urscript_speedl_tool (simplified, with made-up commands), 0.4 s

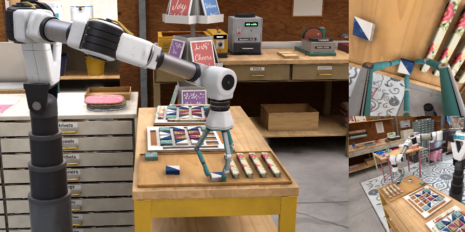R 133 580 1511, 0 100 0, 99 0 -17, 52, tips 0 -32 200, 29 16 200, -28 16 200. Base. Camera 605, 0 25 97, 100 1 0

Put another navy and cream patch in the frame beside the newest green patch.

speedl(in_tool([0.001, 0.000, -0.052, 0.00, 0.00, -0.03]), a=5)
rq_move(206)
set_thumb([0.000, 0.012, -0.004])
set_index([-0.015, -0.008, -0.004])
set_middle([0.012, -0.007, -0.004])
set_base([0.000, 0.000, 0.000])
